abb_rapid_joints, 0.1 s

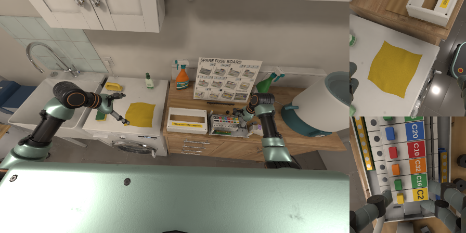R joints 9 28 91 28 -99 8, 469 -397 86, 2 0 -100, 99 -13 2, 37, tips 0 -26 145, 12 31 147, -12 24 146. L joints -3 52 131 62 -83 50, 438 270 257, 35 -32 -88, -92 -32 -25, 126, tips 0 75 145, 12 -74 147, -12 -74 147. Torso joints 926. Base. Camera 119 1 760, 49 1 -87, 3 -100 0
T_ROB_R: MoveAbsJ [9.4,27.7,91.2,27.8,-99.1,7.8], vmax, fine, tool0;
T_ROB_R: g_MoveTo 36.9;
T_ROB_R: Set_thumb [0.0,-26.5,145.3];
T_ROB_R: Set_index [11.5,31.5,147.3];
T_ROB_R: Set_middle [-11.5,23.6,146.1];
T_ROB_L: MoveAbsJ [-3.2,51.6,130.7,61.6,-83.1,49.7], vmax, fine, tool0;
T_ROB_L: g_MoveTo 126.1;
T_ROB_L: Set_thumb [0.0,75.1,145.5];
T_ROB_L: Set_index [11.5,-74.1,146.5];
T_ROB_L: Set_middle [-11.5,-74.1,146.5];
Set_torso [925.9];
Set_base [0.0,0.0,0.0];

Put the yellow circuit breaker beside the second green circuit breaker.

T_ROB_R: MoveAbsJ [9.4,27.7,91.1,27.9,-98.9,7.7], vmax, fine, tool0;
T_ROB_R: g_MoveTo 40.3;
T_ROB_R: Set_thumb [0.0,-29.0,145.5];
T_ROB_R: Set_index [11.5,34.7,147.4];
T_ROB_R: Set_middle [-11.5,24.7,145.6];
T_ROB_L: MoveAbsJ [-3.1,51.4,130.6,61.5,-83.2,49.6], vmax, fine, tool0;
